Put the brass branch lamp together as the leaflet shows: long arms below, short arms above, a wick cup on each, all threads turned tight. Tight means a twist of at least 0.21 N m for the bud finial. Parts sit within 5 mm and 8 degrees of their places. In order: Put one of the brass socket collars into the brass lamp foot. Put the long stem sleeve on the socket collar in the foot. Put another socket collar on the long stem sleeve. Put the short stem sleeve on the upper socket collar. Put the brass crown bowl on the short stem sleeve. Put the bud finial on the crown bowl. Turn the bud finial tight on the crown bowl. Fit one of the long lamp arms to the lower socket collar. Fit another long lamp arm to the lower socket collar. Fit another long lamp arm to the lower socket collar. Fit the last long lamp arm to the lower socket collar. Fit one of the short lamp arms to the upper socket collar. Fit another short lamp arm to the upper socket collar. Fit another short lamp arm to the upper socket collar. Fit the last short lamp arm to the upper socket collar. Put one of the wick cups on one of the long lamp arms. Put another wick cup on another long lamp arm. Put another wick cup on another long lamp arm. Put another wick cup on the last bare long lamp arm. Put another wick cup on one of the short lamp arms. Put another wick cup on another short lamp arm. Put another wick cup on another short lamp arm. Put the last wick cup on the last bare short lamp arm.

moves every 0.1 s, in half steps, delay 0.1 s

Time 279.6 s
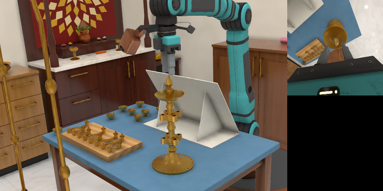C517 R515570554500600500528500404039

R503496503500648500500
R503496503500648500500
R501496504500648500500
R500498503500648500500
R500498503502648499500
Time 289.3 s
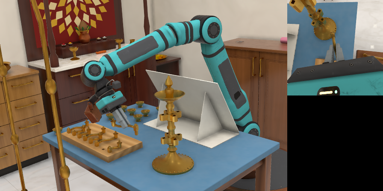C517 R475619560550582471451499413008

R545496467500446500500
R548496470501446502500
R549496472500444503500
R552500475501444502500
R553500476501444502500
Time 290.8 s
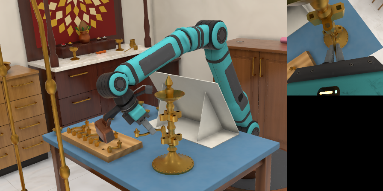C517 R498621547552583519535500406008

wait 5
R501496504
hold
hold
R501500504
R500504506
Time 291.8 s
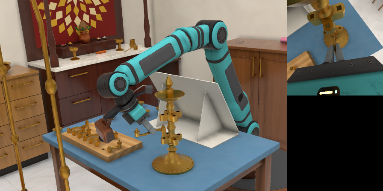C517 R498621548552583520535500406008

R500508506
R498510504
hold
hold
hold
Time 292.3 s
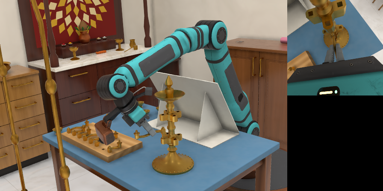C517 R498623548553583520535500406008

hold
R501490502500500506500
R501480502501500507500
R501478502501500510500
R501482502502500509500
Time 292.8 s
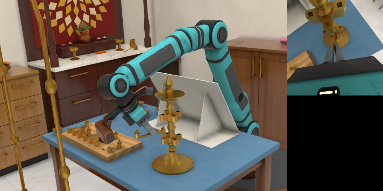C517 R498622548551583520535501406008

hold
hold
hold
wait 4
R501492502495498507500
R500488500492496515500
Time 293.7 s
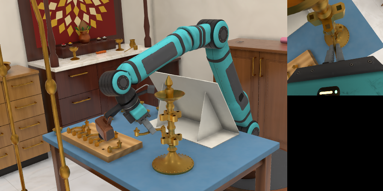C517 R498621548548585521535503406008

R500484500488494520500
R500484500487494522500
R500488500489494517500
R500490500492496512500
hold
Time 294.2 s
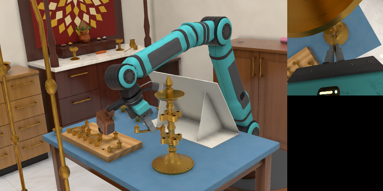C517 R498619548538591517538501408008

hold
hold
R503496503498500501500
hold
hold
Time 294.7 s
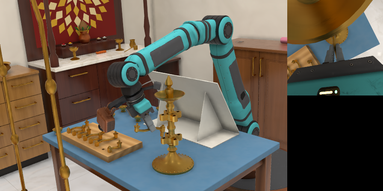C517 R498618547536592515539500408008

R501496502
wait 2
R501500502500498500500
R500506500
R500510500
R500510500
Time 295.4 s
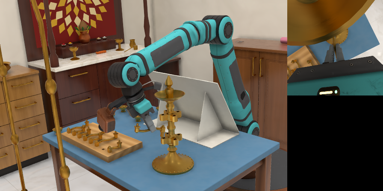C517 R498619547535592515540500408008

hold
hold
hold
R503492503498500504500
R503484503496500508500
R503482503496502511500
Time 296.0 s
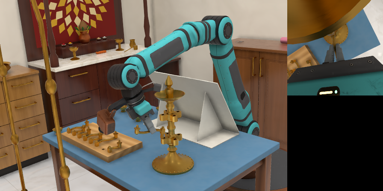C517 R498620547536592516540500408008

R504484505496502511500
hold
hold
R501496502
hold
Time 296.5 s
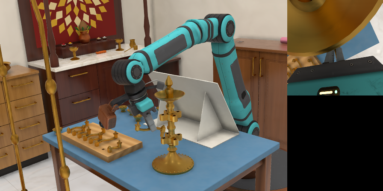C517 R498618547530594514539501408008

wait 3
R500502500
R500506500500498500500
R502510499
R500510500
R501506502
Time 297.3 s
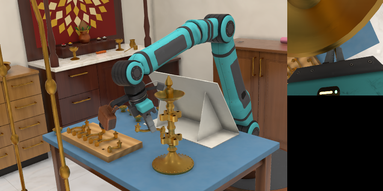C517 R498619547530594514539501408008

hold
hold
hold
hold
R503492503497500503500
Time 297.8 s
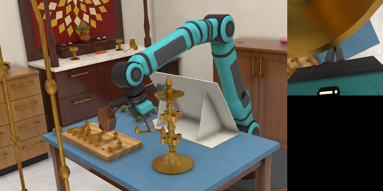C517 R498620547530594514540501408008

R504484505497500505500
R502482506496502508500
R502484506496502508500
hold
hold
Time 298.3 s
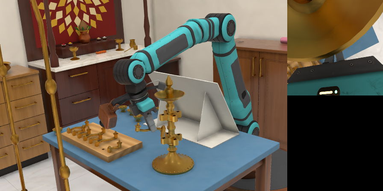C517 R498618547528595513539501408008

hold
hold
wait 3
R496496501502500496500
R489496499504502489500
R485498497508504478500
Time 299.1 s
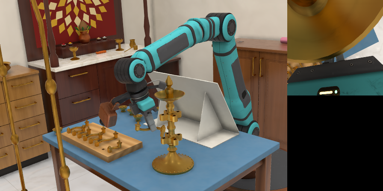C517 R498618547527595512539501408008

R483502496511504473500
R487504498511504470500
R492502499511504473500
R496500501508504478500
R498498501506502485500
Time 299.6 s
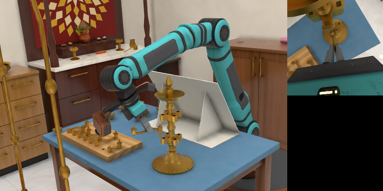C517 R495619546543589517536500407008

hold
R501498502502500496500
hold
hold
hold
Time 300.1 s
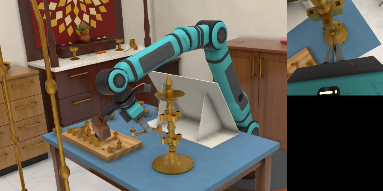C517 R495619546548586518536500407008

hold
R512502508500500497500
R522506513
R522510513
R516512510
R507512505
R503512503
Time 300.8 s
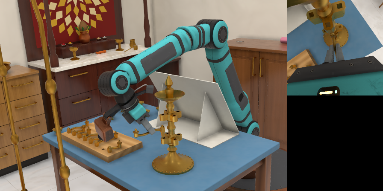C517 R498621548549585519536500407008

hold
hold
R500500503500500500500
hold
hold
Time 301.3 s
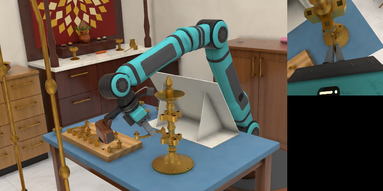C517 R498623548550585519536500407008

R501498502
R501498502
R501504502
R501512502
R500518503
R500518503
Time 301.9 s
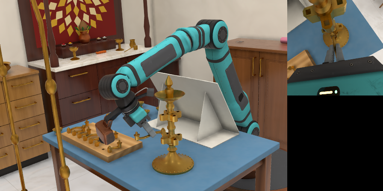C517 R498624548550585519536500407008

hold
hold
R500500500
hold
hold
R498498501498500501510
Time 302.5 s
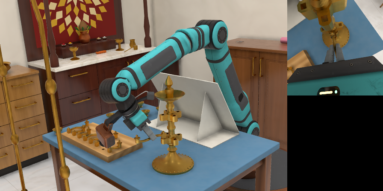C517 R498627548550585519536500407008

R500498503498500501508
hold
hold
R501496502
hold
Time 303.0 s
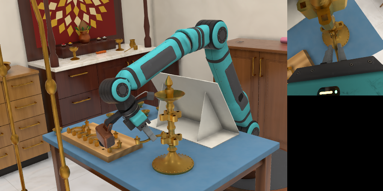C517 R498627548549585519536500407016

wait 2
R489476499500504500500
R478456495500510500500
R472446495500524500500
R475452498499536498506
R480462501499548498500
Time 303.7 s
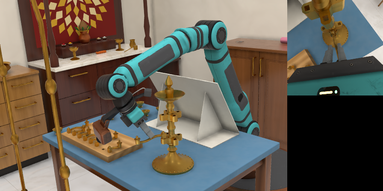C517 R495622547550585517532500405016

R483470504497552497500
R485474507497554497500
R487476506497554497500
R486480509499556498500
R486480509499556498500
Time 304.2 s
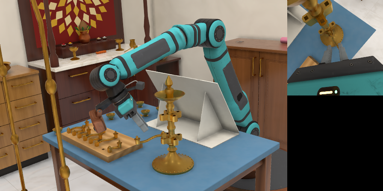C517 R492617547554584499500499400022

R483484511499556498500
R483484514499556498500
R481488518499556498500
R478492521497556500500
R478494527497554500500
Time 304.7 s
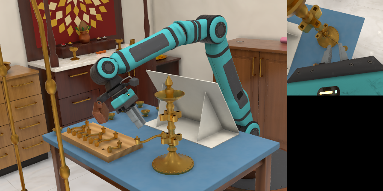C517 R489614549551583479464498407022

R475498529497554500500
R473500533497554500500
R471502537497556500500
R471504540497556500500
R469506544499556498500
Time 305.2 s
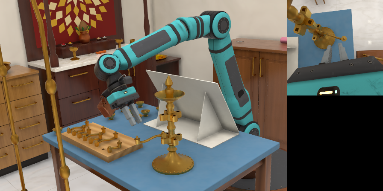C517 R484614554540583461433498426022

R468508546499556498500
R466510550500556500500
R464512551500556500500
R466514555498556501500
R462516558498554501500
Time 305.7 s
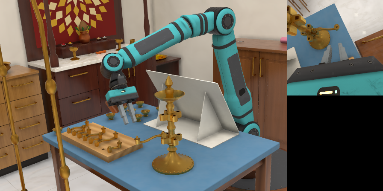C517 R478616562524582448411498455022

R462518561498554501500
R459518563500554500500
R458520565499556498500
R456522569499556498500
R454524570500556500500
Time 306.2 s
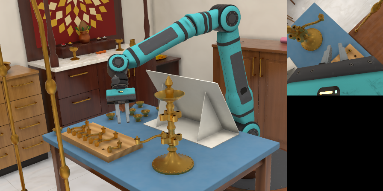C517 R471620572507582443401498485022

R451526575500556500500
R448528578500556500500
R445530583500556500500
R440534587500556500500
R436536591500556500500
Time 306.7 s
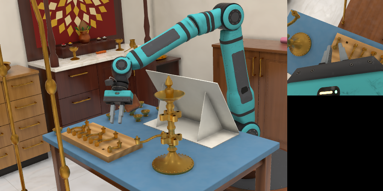C517 R461625587484581444403499526022

R432538596500556500500
R428540600500556500500
R424544606502554499500
R428542600502548499500
R433540591502542499500
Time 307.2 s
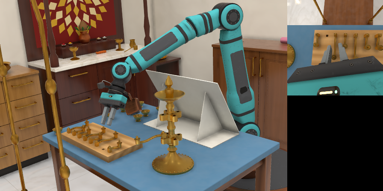C517 R448633605466581453419500558022

R447532571502532499500
R462522551500524500500
R479512531
hold
hold
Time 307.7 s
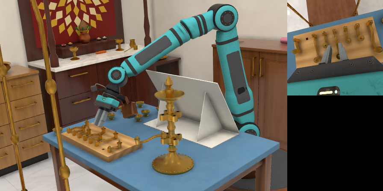C517 R438639619457581461433501574022

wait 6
R502498499
hold
hold
R493514488500498500500
R482530479500496500500
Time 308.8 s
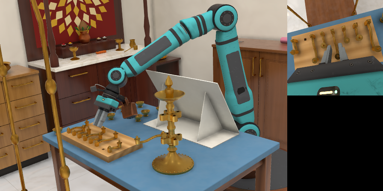C517 R437640619457581461434500575022

R477544472500494500500
R475544474
R482536481
R488524486
R494514492
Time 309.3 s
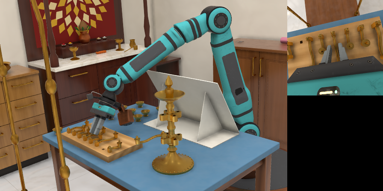C517 R433647615458582460432500573022

hold
hold
hold
R501496502500500500478
hold
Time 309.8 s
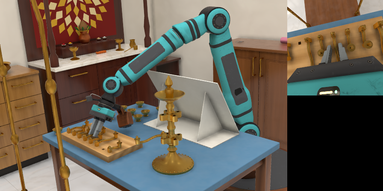C517 R432649614458581460432500573022

hold
hold
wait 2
R502480499
R503464500
R506450498500496500500
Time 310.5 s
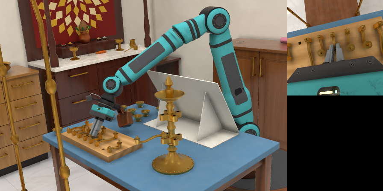C517 R432648614458582460432500573008

R513446497500492500500
R525442489500486500500
R537438485500478500500
R555426475502468499500
R568418466502460499500
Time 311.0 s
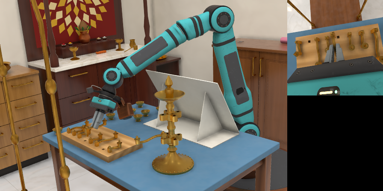C517 R436638613461582457426500568008

R586416456502454499500
R601422449500450500500
R614436443500448500500
R623448438500446500500
R629462433499446498500
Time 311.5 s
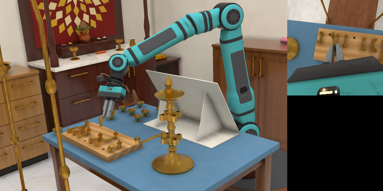C517 R452624604476582449410500543008

R635472428497446500500
R638482425497446500500
R640488424497446500500
R637492421499446498500
R634496421500446500500
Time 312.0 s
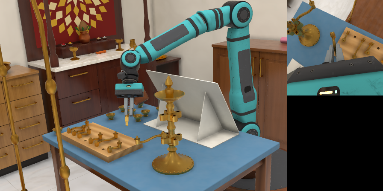C517 R475620591492582443401500513008

R630498419502446499500
R624502421502448499500
R611502430502452499500
R595502438500458500500
R572502455500468500500
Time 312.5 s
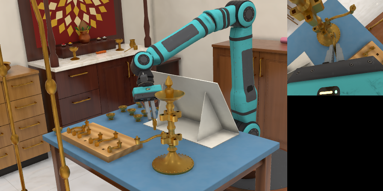C517 R500620575513583445403500476008

R549500469500478500500
R530500483
hold
hold
hold
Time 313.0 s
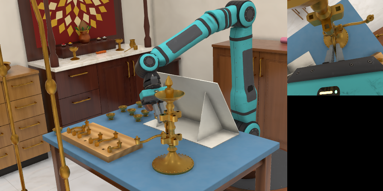C517 R508621570520583448407500465008

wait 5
R500496503
hold
hold
R502500506
R502502509
R502506509
R502508506
R503508503
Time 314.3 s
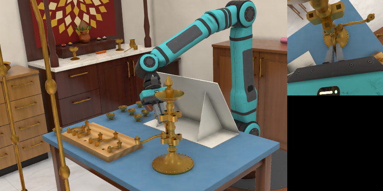C517 R508621570520583447407500464008

R501508502
hold
hold
hold
hold
